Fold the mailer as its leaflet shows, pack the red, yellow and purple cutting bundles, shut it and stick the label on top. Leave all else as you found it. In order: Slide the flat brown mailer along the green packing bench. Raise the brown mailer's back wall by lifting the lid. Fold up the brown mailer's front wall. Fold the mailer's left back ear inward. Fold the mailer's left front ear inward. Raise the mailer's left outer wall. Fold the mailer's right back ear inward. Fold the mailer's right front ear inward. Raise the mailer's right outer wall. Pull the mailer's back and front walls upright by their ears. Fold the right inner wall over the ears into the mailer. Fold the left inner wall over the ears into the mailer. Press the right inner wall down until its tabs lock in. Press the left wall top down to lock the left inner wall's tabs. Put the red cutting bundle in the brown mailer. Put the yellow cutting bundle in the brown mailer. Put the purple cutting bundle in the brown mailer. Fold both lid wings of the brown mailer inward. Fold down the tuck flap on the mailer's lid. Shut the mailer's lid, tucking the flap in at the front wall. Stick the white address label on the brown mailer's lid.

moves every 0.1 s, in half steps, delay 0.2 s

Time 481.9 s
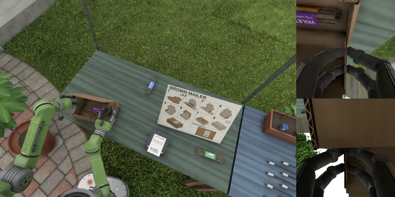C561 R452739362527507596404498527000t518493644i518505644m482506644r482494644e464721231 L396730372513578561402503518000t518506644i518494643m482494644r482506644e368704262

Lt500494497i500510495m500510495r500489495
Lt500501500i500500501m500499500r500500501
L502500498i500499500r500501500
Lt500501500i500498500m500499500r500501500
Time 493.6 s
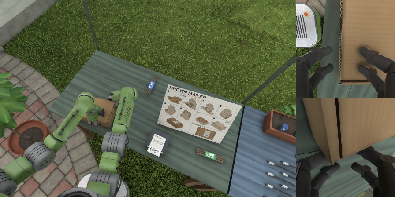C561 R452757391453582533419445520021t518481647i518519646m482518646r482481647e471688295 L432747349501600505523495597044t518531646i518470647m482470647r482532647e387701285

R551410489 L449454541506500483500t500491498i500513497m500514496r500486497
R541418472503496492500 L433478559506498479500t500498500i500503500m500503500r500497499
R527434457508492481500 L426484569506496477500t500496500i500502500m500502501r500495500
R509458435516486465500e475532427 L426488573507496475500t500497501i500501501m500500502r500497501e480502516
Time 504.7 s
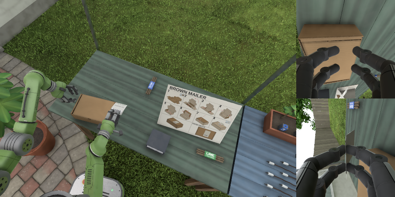C561 R462728351525531592492595470000t518496645i518506646m482506645r482496645e451703217 L393731380538591515517477596022t519519647i518481646m482481646r482519647e360698298

R388498510486500503500 L572508501490502495500
R388502510485498505500 L574508502490502495500
R391506509485498505500 L574504500490504495500
R397510507485498505500 L573504498493504493500
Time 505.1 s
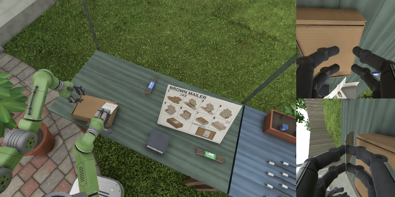C561 R441728353524539589490592462000t518496645i518506646m482506645r482496645e453704225 L408733380541591508518483597022t519519647i518481646m482481646r482519647e365696302

R423522508490498503500 L573504498493502493500
R455536511494498501500 L573506498491502493500
R482548514 L572506499490504495500
R498548516498500502500 L568506499492504495500
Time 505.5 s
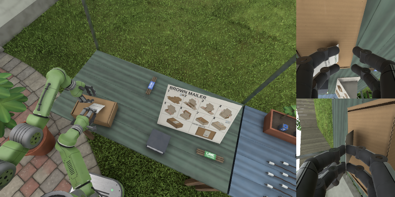C561 R425734355523546586489589455000t518496645i518506646m482506645r482496645e449705235 L424734380545589501519489597022t519519647i518481646m482481646r482519647e371693307

R503532508 L544502499
R502510500
L500496496
hold
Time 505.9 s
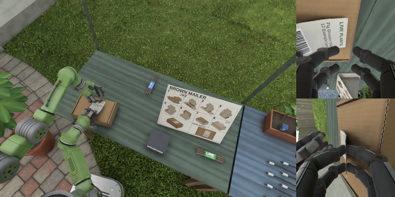C561 R424741358523547585488588454000t518496645i518506646m482506645r482496645e448707237 L434735380547588497521492597022t519519647i518481646m482481646r482519647e376691311

hold
hold
Ri500460468r500538471 L500498502
R502498502
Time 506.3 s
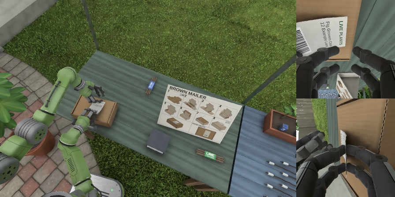C561 R424740357522547585488588454000t518496645i518506646m482506645r482496645e448707237 L433735380547588497521492597022t519519647i518481646m482481646r482519647e376691311

R500498500
L498500498
hold
hold
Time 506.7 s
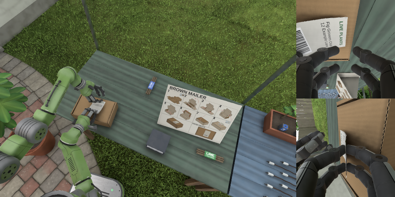C561 R424741358522547585488588454000t518496645i518506646m482505645r482496645e448707237 L433735381547588497521492597022t519519647i518481646m482481646r482519647e376691311

L500520496
L500540496
L498548496
L498544498
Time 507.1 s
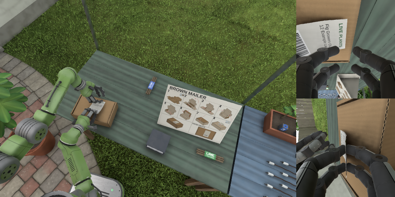C561 R424741358522547585488588454000t518496645i518506646m482505645r482496645e448707237 L433740380547588497521492597022t519519647i518481646m482481646r482519647e375692311

L498526496
Rt500522487i500468477m500470480r500530480 L498514496
Rt500508496i500488494m500489495r500511495 Li500499502
Rt500499500i500501500m500501500r500499500 Li500496503
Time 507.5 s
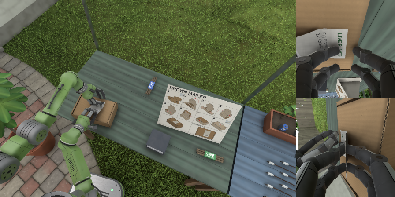C561 R424741358522547585488588454000t519496646i518506646m482506645r482496645e448707237 L433744380547588497521492597019t519519647i518484644m482481646r482519647e375694310

Rt500499500i500501500m500501500r500499500 Li500494504
Rt500498500i500502500m500501500r500499500 Li500493504
Ri500502500m500501500r500498500 Li500492504
Rt500495500i500505500m500504500r500495500 L500512496498500500500i500491504
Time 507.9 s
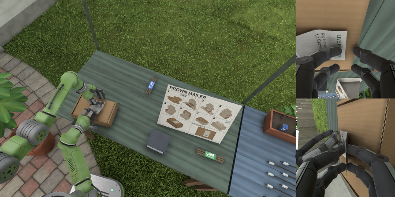C561 R424740358522547585488588454000t519494646i518508646m482508646r482494646e448707237 L433744380547588498521492597018t519519647i518485645m482481646r482519647e375694311

Rt500494500i500506500m500506500r500493500 Li500490504
Ri500506500r500495500 Li500489505
Ri500505500
Ri500504501m500500501 Li500488505
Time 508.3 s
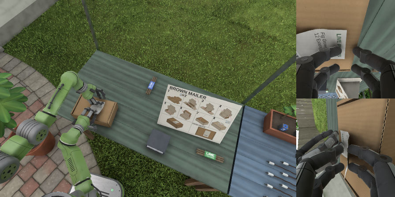C561 R424740358522547585488588454010t519488646i518513646m482513646r482488646e448707237 L433744381547588497521492597018t519519647i518485645m482481646r482519647e375694311

R500498496 Li500487505
R499496494i500501501 Li500486505
R499496492 Li500485505
R499496492t500499501i500498500 Li500485505
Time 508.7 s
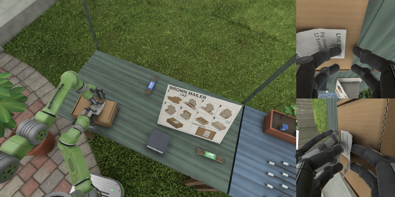C561 R424740357522547585488588454014t519487646i518517647m482514647r482487646e448707237 L433744381547588497521492597018t519519647i518485645m482481646r482519647e375694311

Ri500497499 Li500484505
R501496494i500496498 Li500484505
Ri500496498 Li500483505
Ri500495498
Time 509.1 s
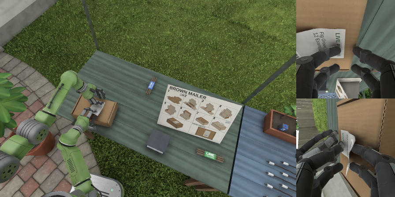C561 R424740357522547585488588454015t519486647i518517648m482514647r482487646e448707236 L433744381547588497521492597020t519519647i518484646m482481646r482519647e375693311

Ri500495498 Li500483505
Ri500495498 Li500482505
Ri500495498
Li500481504
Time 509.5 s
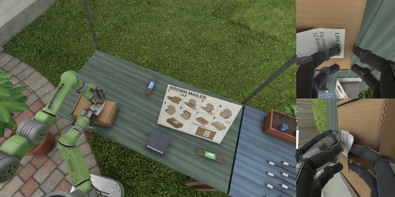C561 R424740356522547585488588454013t519486647i518515647m482514647r482487646e449707236 L433744381547588497521492597020t519519647i518483646m482481646r482519647e375693311

hold
Ri500501500 Li500480504
Ri500502501
hold
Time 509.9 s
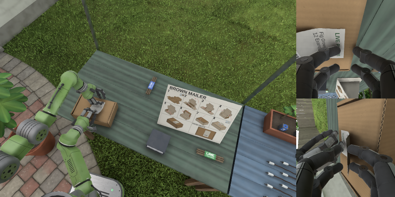C561 R424740356522547585488588454009t519486647i518511646m482514647r482487646e449707236 L433744381547588497521492597020t519519647i518483646m482481646r482519647e375693311

L499514492i500479505
hold
R499496494 Li500479505
R497494488 Li500478505
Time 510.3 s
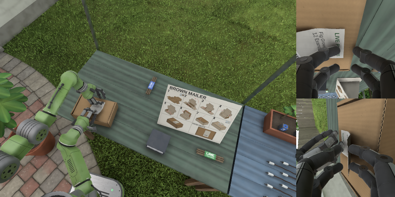C561 R424740356522547585488588454011t519486647i518513647m482514647r482487646e449707236 L433744381547588497521492597020t519519647i518483646m482481646r482519647e375694311

R494492477
R496490465
R504488446500506500500 Li500478505
R521490434500514500500
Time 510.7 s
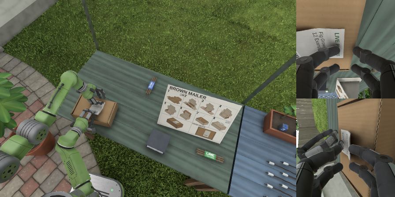C561 R423738352522547585488588454011t519486647i518513647m482514647r482487646e450706233 L433744381547588497521492597021t519519647i518482646m482481646r482519647e375694311

R554496441500526500500 Li500477504
R585502457500534500500 Li500477504
R600504466500540498500
R596506470500540498500
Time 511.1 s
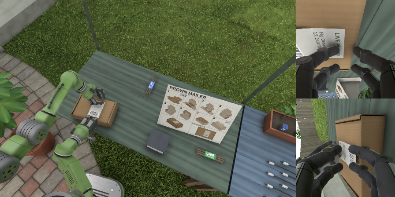C561 R434737340536547581481588457011t519486647i518513647m482514647r482487646e455705226 L433744381547588497521492597023t519519647i518480647m482481646r482519647e375693311

R560502480500526500500
hold
R504500498 Li500480504
hold
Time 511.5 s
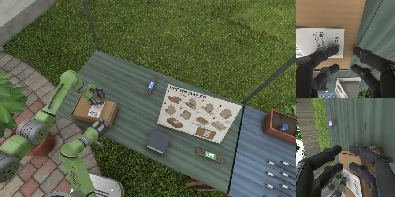C561 R447737336550547573474588461011t519486647i518513647m482514647r482487646e456705224 L433744381547588497521492597023t519519647i518480647m482481646r482519647e375693311

L499514492
L499500490500500504500
L499486488501500510500m500499500r500501500
L497478486502500516500i500485502
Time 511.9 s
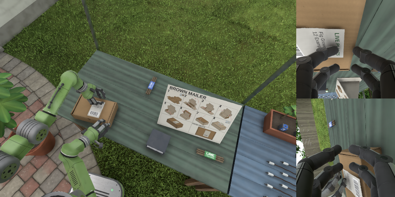C561 R447738336550547573474588461011t519486647i518513647m482514647r482487646e456705224 L433743381546589497521492597028t519519647i518475648m482481646r482519647e376693311

L494474477503500524500t500503500i500501499m500497500r500503500
L486486458504502541500i500513497
L478500445503502553500t500503500i500514497m500497500r500503500
L477514449503502551500i500510497
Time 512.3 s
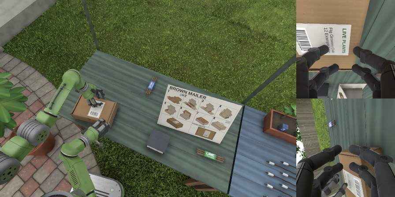C561 R447738336550547573474588461011t519486647i518513647m482514647r482487646e456705224 L431740376528596499523494597039t519521647i518467649m482479647r482521647e379691308

L484522462502502540500
L490536479500502522500
L497538494i500501500
L496526498500500502500
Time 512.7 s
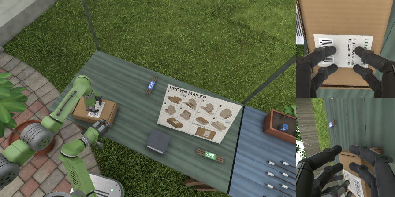C561 R448738336550547573474588461011t519486647i518513647m482514647r482487646e456705224 L427745368501600500525500597030t519523647i518476646m482477647r482523647e385691304

hold
L496512496r500502501
L496510496498500500500t500503500i500499500m500498500r500503501
L494496483t500504500r500504501
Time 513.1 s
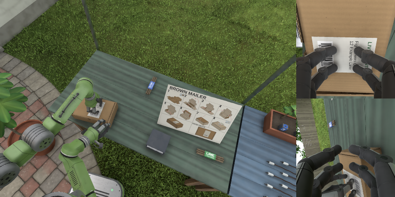C561 R447737336550547573474588461011t519486647i518513647m482514647r482487646e456705224 L427747368500600501525499597029t518522646i518477647m482478646r482522646e385692304

R498500500 L489484471t500504501r500504501
L491496469i500499500r500503500
L495518475t500499500r500501500
L496520483t500499500r500499500
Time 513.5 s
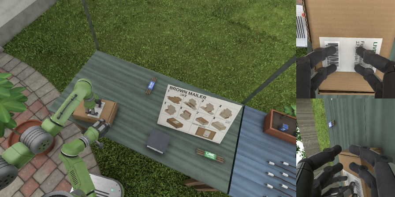C561 R447738336550547573474588461011t519486647i518513647m482514647r482487646e456705224 L426746364500600500525499597034t519526647i518476647m482476646r482526647e383693300

hold
Lt500499500r500497500
Lt500498500r500496500
Lr500496500
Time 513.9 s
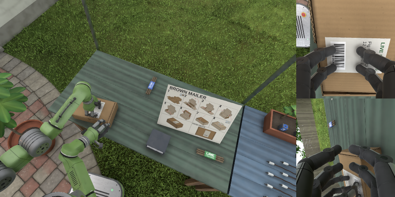C561 R447738336550547573474588461011t519486647i518513647m482514647r482487646e456705224 L425747362501600502525498597034t519525647i518476647m482476647r482527647e382694298

R500498498t500498500i500503500m500502500r500497501 L496506496t500499500r500496500
R505494494m500503500 L495476493r500496500
R509488491 L486444495498500500500t500501499i500498500m500498500r500499500
R509484489t500496500i500504500m500504500r500496500 L466434498503498494500t500502500r500502500
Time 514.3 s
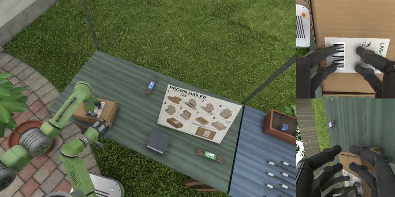C561 R448737336550547573474588461014t519485647i518515647m482515647r482485647e456705224 L425745362500600501525499597033t518524647i518476647m482476647r482524646e382693298

R509484489t500498500i500502500m500502500r500498500 L442452496503496492500i500498500m500498500r500503500
R509484489t500495500i500506500m500505500r500494500 L426466494503494490500t500504500i500497500m500497500r500505500
R509484489t500499500i500502500m500502500r500498500 L420470496505494488500t500503500
R509486489t500494500i500506500m500506500r500493500 L420472498505494488500t500505500i500496500m500495500r500505500
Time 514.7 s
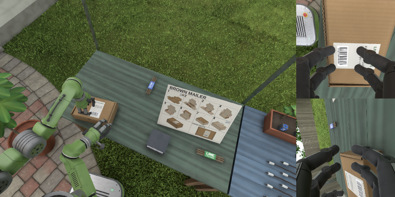C561 R450734334550547573473588461021t519481647i518518647m482518647r482482647e457703221 L415734362506600503522496597038t518527647i518473647m482473647r482526646e375692294

R511486491t500498500i500501500m500502500r500498500 L420474498505494488500t500502500m500497500r500503500
R513486491t500494500i500506500m500507500r500494500 L422474496505496488500t500504500i500495500m500495500r500505500
R511486489t500499500i500502500m500502500r500499500 L422474496505496490500t500502500i500497500m500497500r500503500
R511486487t500494500i500507500m500506500r500494500 L422472496505494490500t500505500i500495500m500495500r500505500
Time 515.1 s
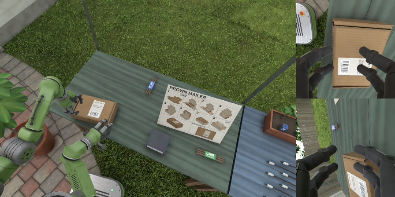C561 R453731332550547573474588461030t519477647i518523647m482523647r482477647e458702219 L398729361515599508518489598046t518531647i518469647m482469647r482531647e365693288

R509486489t500494500i500506500m500506500r500494500 L426474496505494490500
R505490492 L452484497505496494500
R502496498
L500500498500500500500
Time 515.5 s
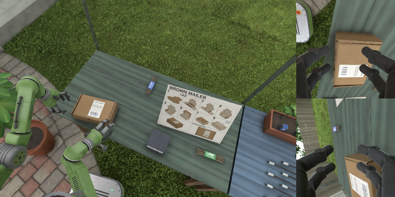C561 R455729330550547573474588461044t519470647i518529647m482530647r482471647e459701216 L384724361521597513513484598055t518536647i518465647m482465647r482535646e359693283

hold
hold
hold
R498498496
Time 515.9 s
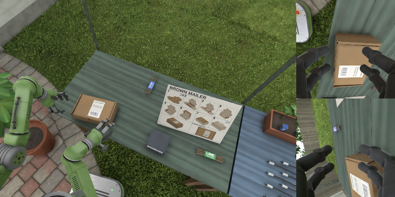C561 R455729330550547573474588461045t519469647i518530647m482531647r482470647e459701216 L384724361521597513513484598055t518536647i518464647m482464647r482536646e359693283

hold
hold
hold
hold
